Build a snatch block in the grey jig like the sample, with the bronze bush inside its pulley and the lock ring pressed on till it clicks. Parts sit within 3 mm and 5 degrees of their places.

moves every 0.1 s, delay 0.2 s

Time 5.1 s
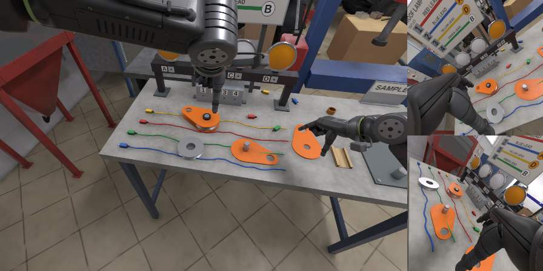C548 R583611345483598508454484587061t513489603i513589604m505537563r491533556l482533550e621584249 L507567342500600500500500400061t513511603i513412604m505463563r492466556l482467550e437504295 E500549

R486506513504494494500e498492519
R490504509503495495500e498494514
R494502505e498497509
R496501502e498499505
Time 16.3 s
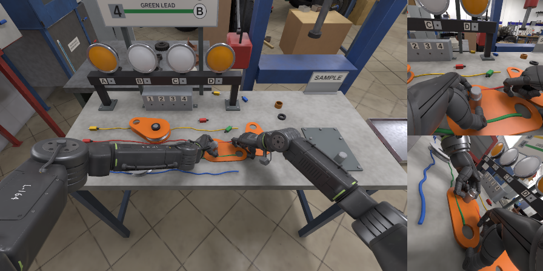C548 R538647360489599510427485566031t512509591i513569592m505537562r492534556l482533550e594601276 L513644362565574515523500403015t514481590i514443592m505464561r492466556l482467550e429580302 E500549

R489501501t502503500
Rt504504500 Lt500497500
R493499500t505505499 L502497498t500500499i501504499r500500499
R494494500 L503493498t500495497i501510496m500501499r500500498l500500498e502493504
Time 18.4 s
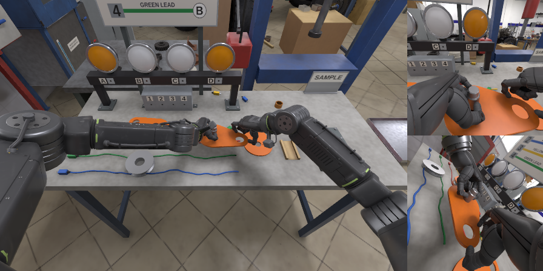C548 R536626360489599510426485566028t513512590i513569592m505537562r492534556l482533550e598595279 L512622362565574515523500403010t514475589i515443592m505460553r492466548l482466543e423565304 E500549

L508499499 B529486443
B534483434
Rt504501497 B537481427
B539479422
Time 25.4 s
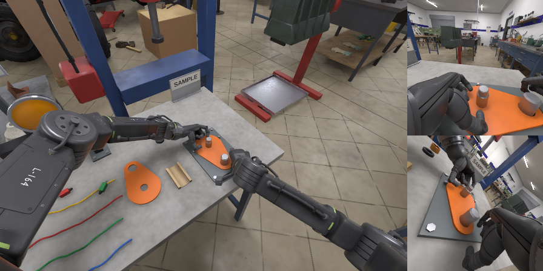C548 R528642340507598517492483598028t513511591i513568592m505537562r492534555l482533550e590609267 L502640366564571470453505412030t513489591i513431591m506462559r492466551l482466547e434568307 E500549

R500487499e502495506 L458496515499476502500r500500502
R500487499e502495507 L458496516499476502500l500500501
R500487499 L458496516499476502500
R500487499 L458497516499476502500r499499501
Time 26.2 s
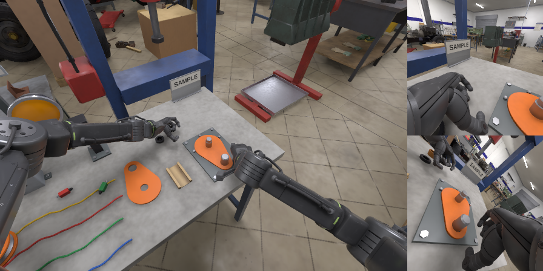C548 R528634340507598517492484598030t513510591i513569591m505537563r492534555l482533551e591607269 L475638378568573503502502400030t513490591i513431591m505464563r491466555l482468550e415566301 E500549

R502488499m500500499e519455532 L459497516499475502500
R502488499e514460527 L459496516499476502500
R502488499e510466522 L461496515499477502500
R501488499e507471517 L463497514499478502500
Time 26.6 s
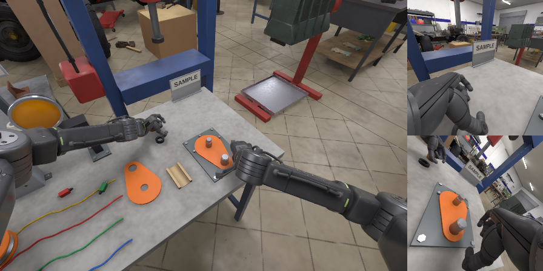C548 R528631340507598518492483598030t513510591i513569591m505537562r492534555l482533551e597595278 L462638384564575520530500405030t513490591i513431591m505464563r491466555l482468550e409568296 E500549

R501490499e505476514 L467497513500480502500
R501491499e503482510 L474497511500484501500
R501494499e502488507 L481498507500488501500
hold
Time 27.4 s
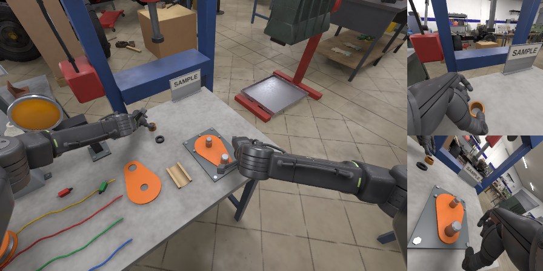C548 R528626340507598517492484598030t513510591i513569591m505537562r492534555l482533551e600582286 L446636391552576537558500419030t513490591i513431591m505464563r491466555l482468550e407571294 E500549

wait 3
R501499499 L501499499
hold
hold
L502507496
L503515495t500498500i500503500m500500499l500500499
L503519495t500499499i500502500m499500500l500499500
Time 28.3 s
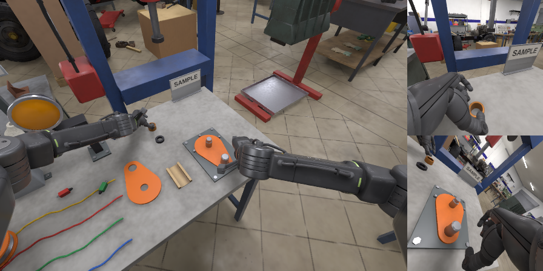C548 R529626340507598517492484598030t513510591i513569591m505537562r492534555l482533551e600582286 L446636391552576538558500419030t513490591i513431591m505464563r491466555l482468550e407571294 E500549

L503519496t501496499i501505500
L502513497t501495500i501505500
Li500505500
L500503498t500497500i500505500m501500500l500501500
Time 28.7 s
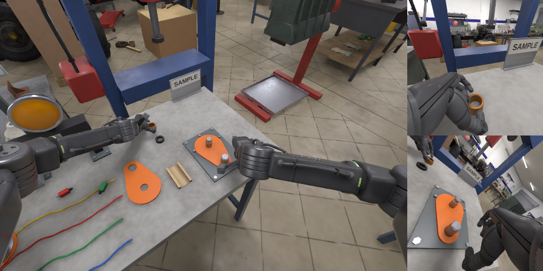C548 R529626340507598517492484598030t513510591i513569591m505537562r492534555l482533551e600582286 L447642390552576537558500418026t513487590i513435591m505464562r491466555l482467550e408575294 E500549

Lt500498500i499500500
R500500499 Lt500498500i500499500
Lt500498500
L500498499t501496500i500499500
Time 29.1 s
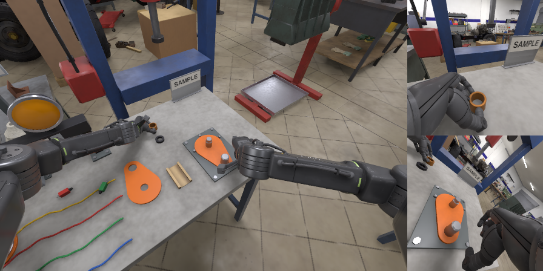C548 R529626340507598517492484598030t513510591i513569591m505537562r492534555l482533551e600582286 L447644390552576538558500419020t514484591i514439591m505464562r491466555l482467550e409576294 E500549

L500497499t500499499i500503499
L500491499t500495498i501507498m500500498r500500498l501499498
L501484499t500493498i501510497m500500497e497487503
L504472497500501500500t500496499i500504499r500500498
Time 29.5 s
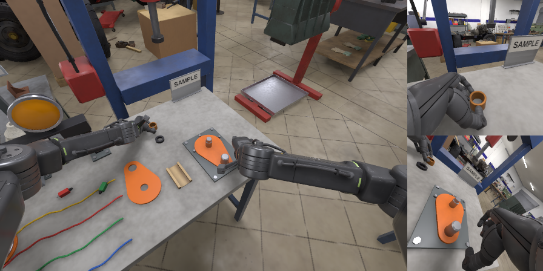C548 R528626340507598517492484598030t513510591i513569591m505537562r492534555l482533551e600582286 L447643390552576538558500419018t514481590i514439591m506464562r491466555l482468550e409576294 E500549

L508461495500504500500i500503500m500500497r500500498l501500498
L519459491500510500500t501498500i500502500m500500497r500500498
L529464487500515500500t501502502i500500502m500500504r500500503l500501502
L527477488500513500500t500498502i500503502
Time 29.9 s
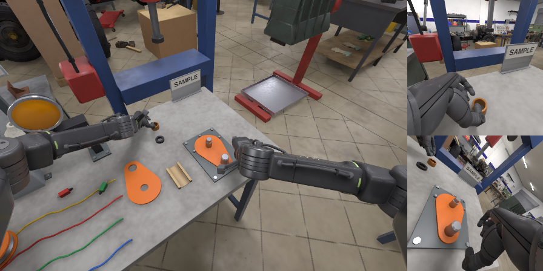C548 R529626340507598517492484598030t513510591i513569591m505537562r492534555l482533551e600582286 L448635389553576537556500417010t514476589i515445590m506463558r491466552l482467547e406571294 E500549

Lt500497501i500503502
Lt500496500i500505500
L502498498t500496500i501505500
L501499498500501500500i501505500
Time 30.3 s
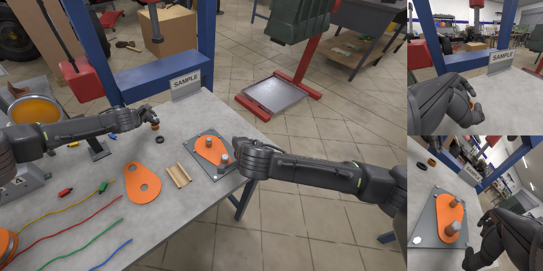C548 R528626340507598517492484598030t513510591i513569591m505537562r492534555l482533551e600582286 L456628386557577530546501411006t514474591i515448592m506464562r491466556l482468550e404565294 E500549

Lt500498500i501505500
L500499499t500497500i500505500
L500499499t500496499i500505499
hold
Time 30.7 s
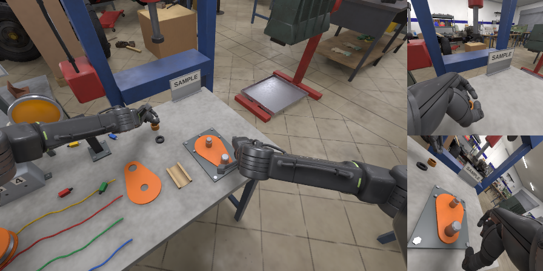C548 R529626340507598517492484598030t513510591i513569591m505537562r492534555l482533551e600582286 L456628386557577529545501411000t514471591i516454592m506464563r491466556l482468550e404565294 E500549

Lt500499500i500498500
L497504501500498500500t500506500i499490500
R500499499 L492510505500495500500t500512500i498485500
R500498499 L487517510500491500500t499515501i498482500
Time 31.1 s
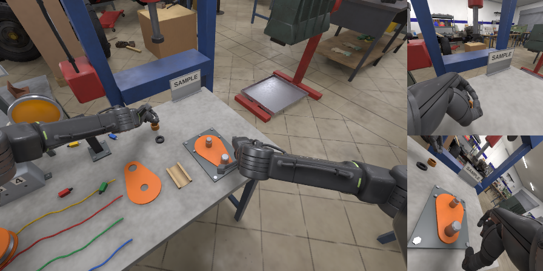C548 R529626340507598517492484598030t513510591i513569591m505537562r492534555l482533551e600582286 L456628386557577529545501411000t514468591i516456592m506464563r491466556l482468550e404565294 E500549

L482523514500488500500t498515501i498483500
R500498499 L484521512500488500500t498512501
L488516508500491500500t498507499
Lt499503499
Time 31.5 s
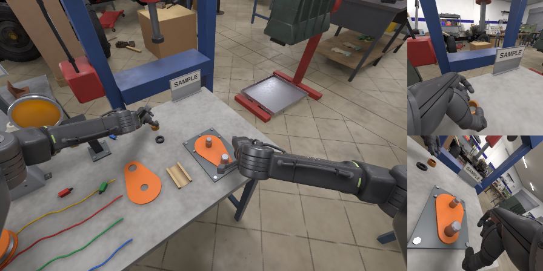C548 R528626340507598517492484598030t513510591i513569591m505537562r492534555l482533551e600582286 L452633390554577534553500415024t513485591i513435592m506464563r491466556l482468550e406568295 E500549

L497503501t501501499
Lt501500500
hold
hold
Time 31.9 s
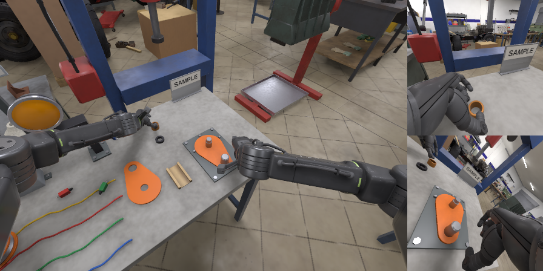C548 R528626340507598517492484598030t513510591i513569591m505537562r492534555l482533551e600582286 L449636392552577537558500419030t513490591i513431592m506464563r491466556l482468550e408572295 E500549

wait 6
L501506498t500499500i500501500
L501513497t500496499i500504499m500500499r500500499
L501519497t500498500i500502500r501500500
L501519497t501495500i501505500r501500500
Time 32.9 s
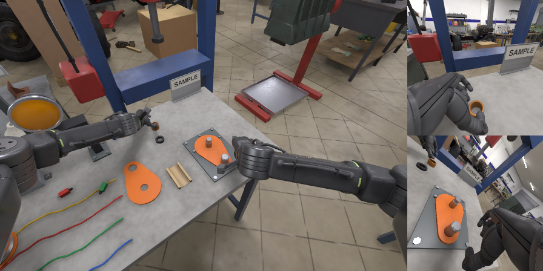C548 R528626340507598517492484598030t513510591i513569591m505537562r492534555l482533551e600582286 L449637392552577537558500419029t513489591i513432592m506464563r491466556l482468550e409572295 E500549

L501514498i501505500r500500501
L501508498m500500501r499500500
Lt500498500i500505500
Li499500500
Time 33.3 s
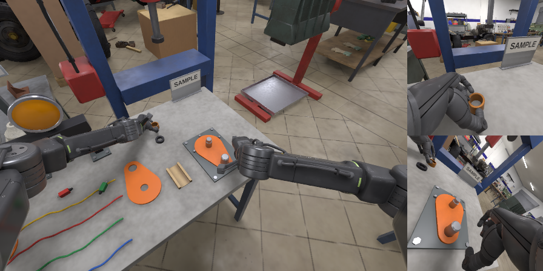C548 R528626340507598517492484598030t513510591i513569591m505537562r492534555l482533551e600582286 L449643391552577537558500419021t514484591i514438591m506464562r492466556l482468550e411576295 E500549

L500500499t500498500
Lt500500499i500503499
Lt500497499i501507498m500500498r500500498l500499499
L500499499t500498499i501506499m500500497l501500498
L500496499t500497499r500500497l501500498
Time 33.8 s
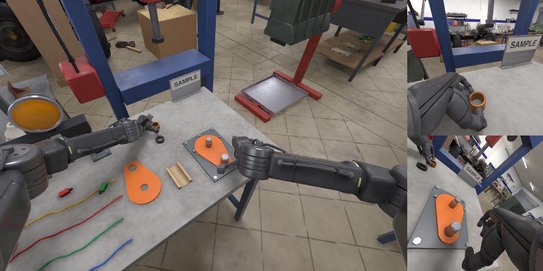C548 R528626340507598517492484598030t513510591i513569591m505537562r492534555l482533551e600582286 L449644391552577537558500419019t514483591i514439591m506464562r491466556l482468550e411577295 E500549

L500492499t501494499i501505499m500500497l501500498
L501482498i501506499m500500497r500500498l501500498e495487503
L502473497500501500500i501507498r500500498l500500498e491480503
L508463495500504500500t500494498m500500497r500500498l500500498e488473502
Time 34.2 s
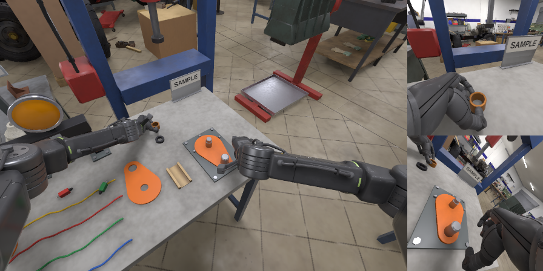C548 R528626340507598517492484598030t513510591i513569591m505537562r492534555l482533551e600582286 L449643391552577537558500419017t514482590i514441591m506463559r491466553l483467548e411577295 E500549

L516459491500509500500t500493498i501508497r500500498l500500498
L527464487500514500500t500492497i501509496m500500497r500500498
L536474482500519500500t501491497i502510496r500499498l500499498
L542485480500522500500t501490496i502511495m500499498r500499498
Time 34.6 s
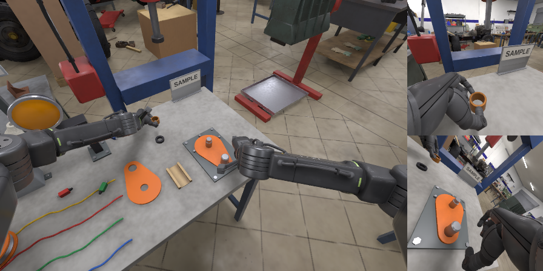C548 R528626340507598517492484598030t513510591i513569591m505537562r492534555l482533551e600582286 L451633390553577536555500417017t514482591i514441592m506463556r492466550l482467545e407569295 E500549

L545493479500524500500
L547497478500525500500r500499499l500499499e512482511
L548499477499526499500
L548498478499526499500
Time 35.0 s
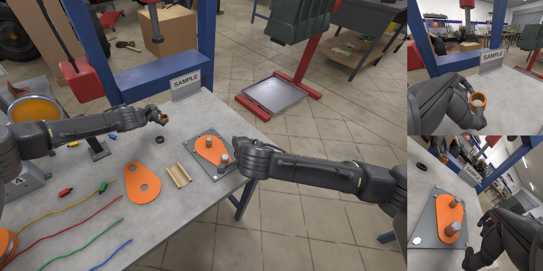C548 R528626340507598517492484598030t513510591i513569591m505537562r492534555l482533551e600582286 L464627385559577523536501407017t514482591i514441592m506463553r492466548l482466543e406564296 E500549

L547499478499525500500
L547499478500525500500r500499499l500499500
L546499478500525500500
L546498478500525500500
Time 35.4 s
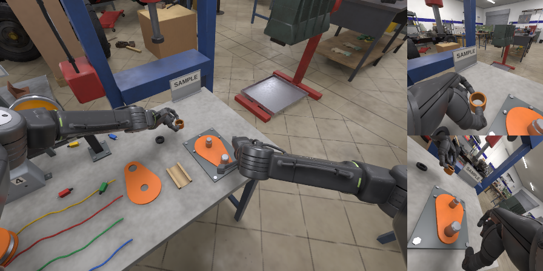C548 R528626340507598517492484598030t513510591i513569591m505537562r492534555l482533551e600582286 L479627377564577505508500400017t514482591i514441592m506462553r492465548l482465543e412557301 E500549

L545498478500525500500
L544498479500523500500e544485513
L540500480500521500500e538496510
R500499499e500498502 L531503484500516500500e528503506
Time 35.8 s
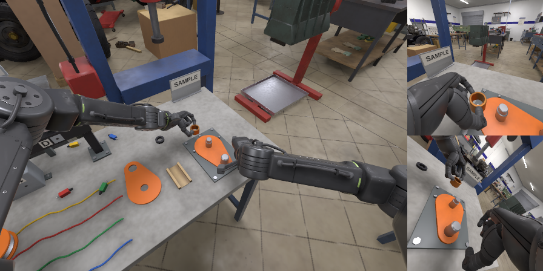C548 R528626340507598517492484598030t513510591i513569591m505537562r492534555l482533551e600582286 L494627370563576488481500402017t514482591i514441592m506462553r492464547l481465543e425549307 E500549

L521506488500512500500e519507504
Le510507503
hold
L501500498
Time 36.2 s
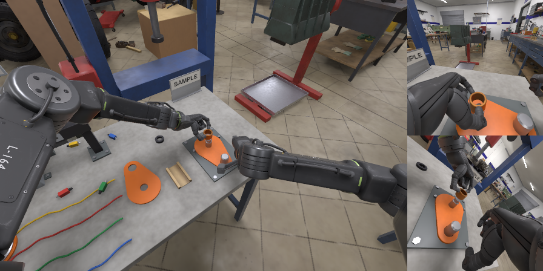C548 R528625340507598517492483598030t513510591i513569591m505537562r492534555l482533551e600581286 L505627365559577475461500408017t514482591i514441592m506462553r492464547l481465543e434548309 E500549

hold
hold
L498502501499500501500
L496505503498500501500
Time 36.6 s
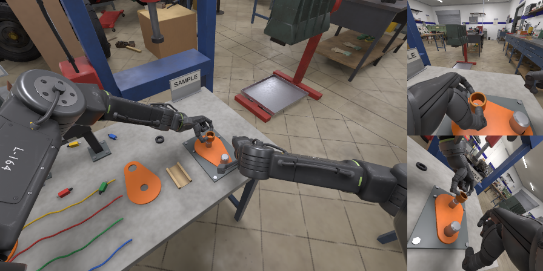C548 R528625340507598517492484598030t513510591i513569591m505537562r492534555l482533551e600581286 L507628364559576473459500409017t514482591i514441592m506462553r492464547l481465543e435549309 E500549

Re498500501 L496510502e506511501
L498515500e502519500
L498518499e500524500
L499519499e501525499
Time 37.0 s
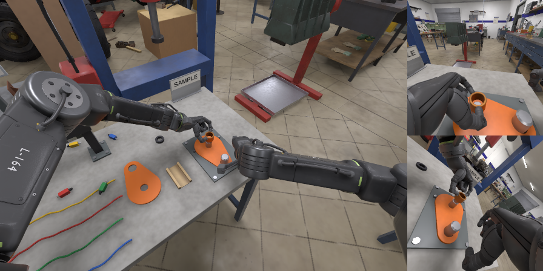C548 R528626340507598517492484598030t513510591i513569591m505537562r492534555l482533551e600581286 L506631365558576472459498409017t514482591i514441592m506462553r492464547l481465543e437550310 E500549

L499519499e502523498
L500517499e503521498
L500514499e503517498
L500510499e502515499
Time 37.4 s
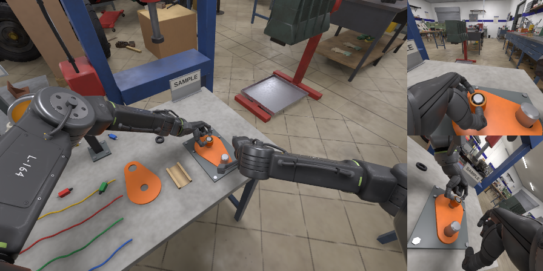C548 R528626340507598517492483598030t513510591i513569591m505537562r492534555l482533551e600581287 L506637365558576472459498409018t514482591i514441592m506462553r492464547l481465543e437557309 E500549

L500506499
L499503499
hold
hold
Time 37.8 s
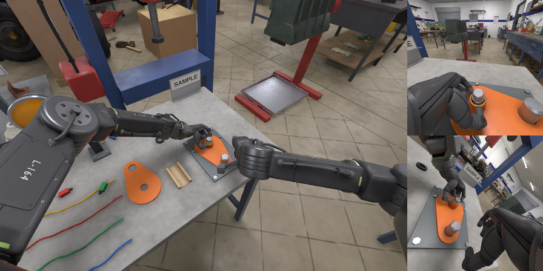C548 R528625340507598517492484598030t513510591i513569591m505537562r492534555l482533551e600581287 L506640365558576472459498409018t514482591i514441591m506462553r492464547l481465543e437561309 E500549

hold
L500500499t500495498i501506498
L500499499499500500500t499500500i500501500
Lt500501500i500499500
L500498499t500502500i500498500e499503499
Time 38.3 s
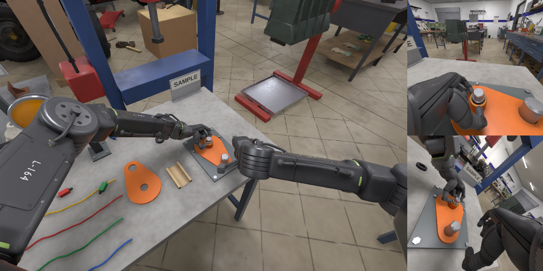C548 R528625340507598517492483598030t513510591i513569591m505537562r492534555l482533551e600581287 L506640365558576472459498409018t515482591i514441591m506462553r492464547l481465543e436562309 E500549

L499497499t500503500i500497500e498502499
L497495499t499503500i499497500
L495490500t498507500i499492500m500501503r500501503l500501503
L494483501t498505500m500501506
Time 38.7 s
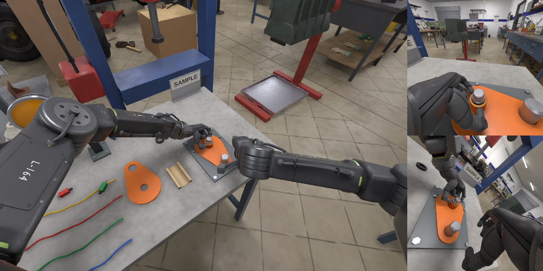C548 R528625340507598517492484598030t513510591i513569591m505537562r492534555l482533551e600581286 L506640365558576471459497409022t514485591i514439591m506462553r492464547l481465543e436562308 E500549

L495472501m500501506r500501506
L497464500m500500505r500501504l501501504
L499465499t501500500m500500504r500500503l501501503
L499472499r500500502
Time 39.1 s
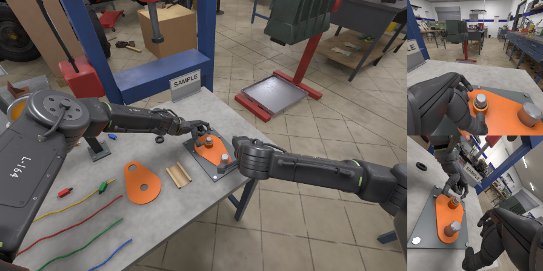C548 R528625340507598517492484598030t513510591i513569591m505537562r492534555l482533551e600581286 L504634366558576472459498409030t512490591i513432591m506464559r492465552l481466546e434558309 E500549

L499484499l500500501
L499492499l500500501
Lr500500501
hold
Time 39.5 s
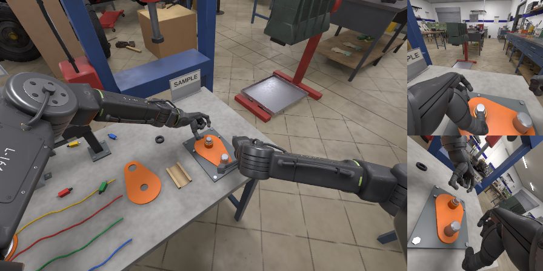C548 R528625340507598517492484598030t513510591i513569591m505537562r492534555l482533551e600581287 L504626366558576472459498409030t513490591i513431591m506464562r492466554l482466549e432550309 E500549

Lr500501501l500500501
hold
B500500502
Ll500501500 B500498508
B500496516
B500495525
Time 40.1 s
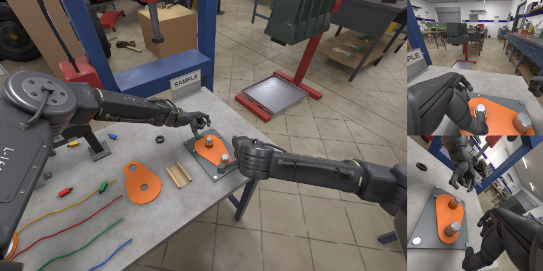C548 R528625340507598517492484598030t513510591i513569591m505537562r492534555l482533551e600581286 L504626366558576472459497409030t513490591i513431591m506464562r492466556l482467550e432549309 E500549

B500493534
B500491542
B501489550
B501488557
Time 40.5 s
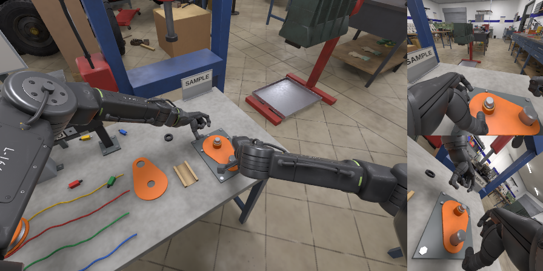C548 R528625340507598517492484598030t513510591i513569591m505537562r492534555l482533551e601581285 L504626366558576471459497409030t513490591i513431591m506464562r492467556l482467550e433549310 E500549

L500499499 B501487564
B501486570
B501484575
B501483579
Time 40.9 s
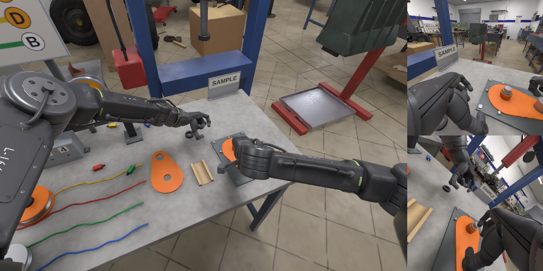C548 R528625340507598517492484598030t513510591i513569591m505537562r492534555l482533551e601581284 L504626366558576471459497409030t513490591i513431591m506464562r492467555l482467550e434549310 E500549

B501483582
B502483584
B502482586
B501482587
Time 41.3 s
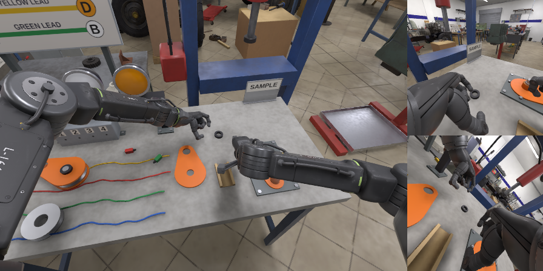C548 R528625340507598517492484598030t513510591i513569591m505537562r492534555l482533551e601581284 L504625366558576472459497409030t513490591i513431591m506464562r492467555l482467550e434549311 E500549

B501482587
B501482585
B502482583
B501483580
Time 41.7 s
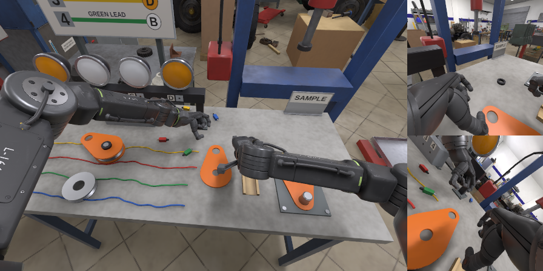C548 R528625340507598517492484598030t513510591i513569591m505537562r492534555l482533551e600581286 L504626366558576471459497409030t513490591i513431591m506464562r492467555l482467550e432549309 E500549

B501484576
B501485571
B501487565
B501488559
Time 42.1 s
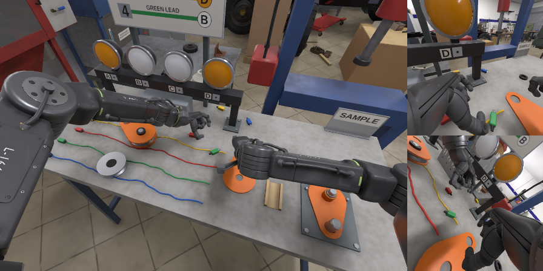C548 R528625340507598517492484598030t513510591i513569591m505537562r492534555l482533551e601581284 L504626366558576471459497409030t513490591i513431591m506464562r492467555l482467550e434549310 E500549

B501489552
B501490544
B500493536
B500495527
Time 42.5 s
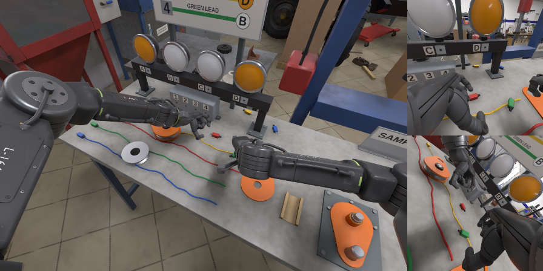C548 R528625340507598517492484598030t513510591i513569591m505537562r492534555l482533551e601581285 L504626366558576472459498409030t513490591i513431591m506464562r492467555l482467550e433549310 E500549

B500496519
B500497510
hold
hold
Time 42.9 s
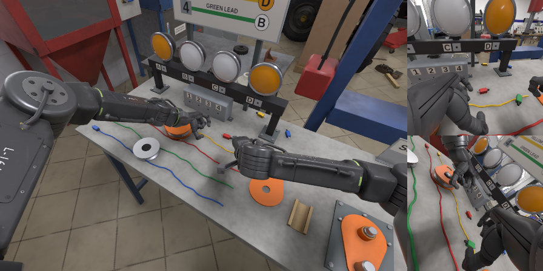C548 R529625340507598517492484598030t513510591i513569591m505537562r492534555l482533551e601581286 L504625366558576472459498409030t513490591i513431591m506464562r492467555l482467550e433549309 E500549

hold
hold
R492500501500500502500 L491500498500499500500
R483502504499500505500 L482502497500497501500
R468504509498501509500 L466504496501494501500
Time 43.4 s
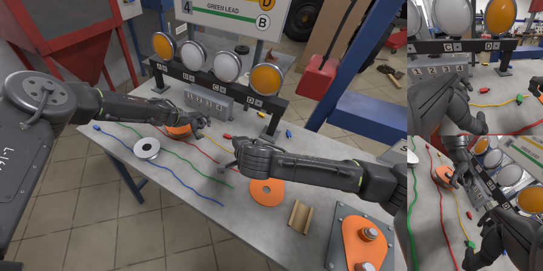C548 R528625340507598517492484598030t513510591i513569591m505537562r492534555l482533551e600581286 L504626366558576472459497409030t513490591i513431591m506464562r492467555l482467550e432549309 E500549

R454506513497501513500 L452506495501492502500
R443508517496501517500e462515517 L440508494501491502500
R437509518495501519500e457515517 L434509494501490502500
R435509519495501520500e455516515 L432509493501490502500
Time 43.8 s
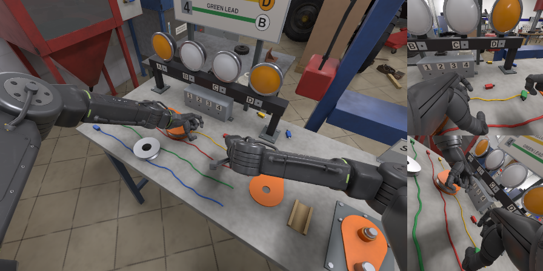C548 R520627342499599515494485599030t513510591i513569591m505537562r492534555l482533551e594584289 L495627365559577475464498407030t513490591i513431591m506464562r492467555l482467550e425549307 E500549

R434509519495501520500e452516512 L432509493501489502500
R435510519496501520500e451516509 L432509493501489503500
R435510519496502520500e449514507 L432510493501489503500
R435510519496502520500e448513505 L433510493501489503500
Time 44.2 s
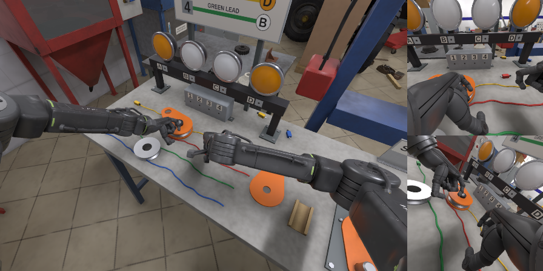C548 R502629348482598510497490599030t513510591i513569591m505537562r492534555l482533551e581589294 L477629364559578482473498404030t513490591i513431591m506464562r492467555l482467550e410549300 E500549

R437510519496502520500e447511503 L435510493501490502500
R441509518497501519500e448508502 L439508494501490502500
R447508516497501517500 L444507494501491502500
R458506512498501513500 L456505495501493502500
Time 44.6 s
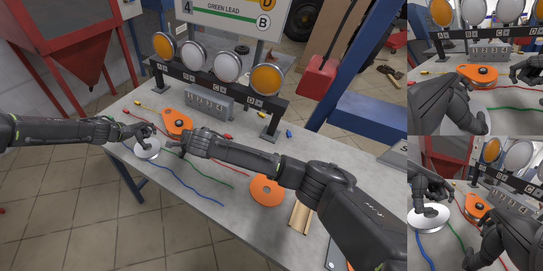C548 R478633355459591504501496600030t513510591i513569591m505537562r492534555l482533551e565593296 L453633362559580491487499401030t513490591i513431591m506464562r492467555l482467550e398551291 E500549

R470504508499501510500 L469504496501495502500
R483502504500501506500 L483502498
L493501498500498501500
hold
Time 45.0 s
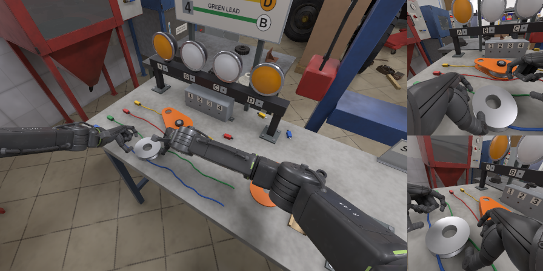C548 R462636360445584501502500600030t513510591i513569591m505537562r492534555l482533551e552594296 L437636361558581497496500400030t513490591i513431591m506464562r492467555l482467550e393552285 E500549

L501499499
hold
hold
hold
